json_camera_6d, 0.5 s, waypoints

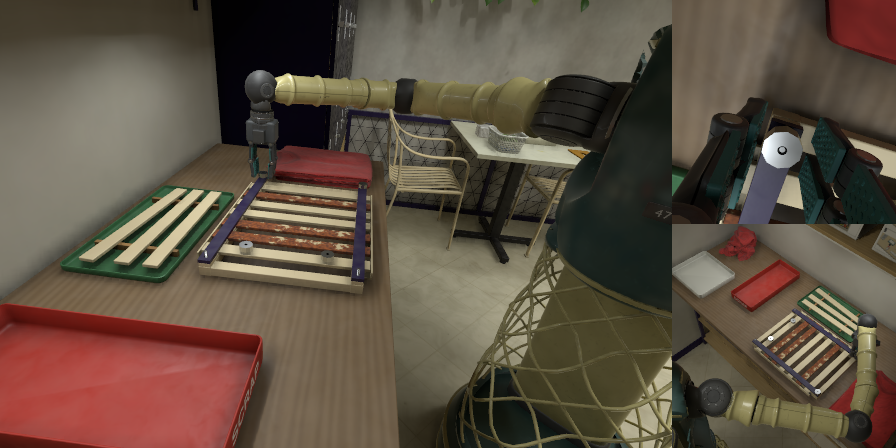R -216 -162 1058, -8 87 49, 99 10 -2, 36. Base. Camera 457, 8 -87 -49
{"arm": {"position": [-0.216, -0.162, 1.058], "rotation": [0.064, -0.490, 0.870, 0.995, 0.101, -0.016], "gripper": 0.036}, "base": [0.000, 0.000, 0.000]}

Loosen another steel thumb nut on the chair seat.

{"arm": {"position": [-0.217, -0.162, 1.058], "rotation": [-0.048, -0.499, 0.865, 0.995, 0.050, 0.084], "gripper": 0.020}, "base": [0.000, 0.000, 0.000]}
